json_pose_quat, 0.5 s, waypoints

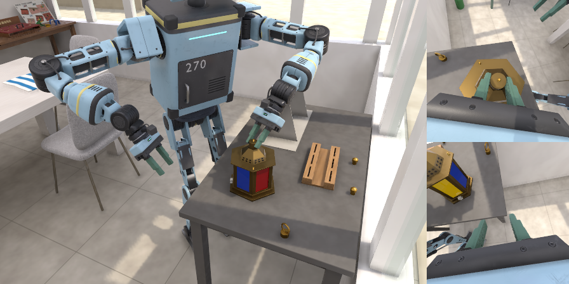R 382 -346 175, 47 35 -81, 59 -81 -1, 50. L 465 -34 198, 8 -66 -75, -99 -12 0, 31. Base. Camera 1180 -611 806, -72 42 -55, 52 85 -4
{"right": {"position": [0.382, -0.346, 0.175], "rotation": [0.097, -0.905, -0.295, -0.291], "gripper": 0.050}, "left": {"position": [0.465, -0.034, 0.198], "rotation": [0.238, 0.698, -0.621, 0.266], "gripper": 0.031}, "base": [0.000, 0.000, 0.000]}

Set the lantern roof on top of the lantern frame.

{"left": {"position": [0.465, -0.034, 0.197], "gripper": 0.049}}
